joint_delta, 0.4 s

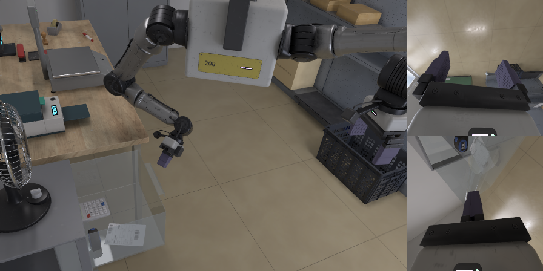R joints -23 37 -62 118 -54 -86 16, 146 -208 233, 66 -36 -66, -58 31 -75, 0. L joints 129 55 -121 103 111 -87 147, 497 332 714, 0 0 -100, -96 -27 0, 94. Torso joints 563. Base. Camera 1136 -33 1169, -79 -2 -61, -10 99 9

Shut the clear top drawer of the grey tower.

R502426508376457499579500 L500500500500500500500500 B500500500
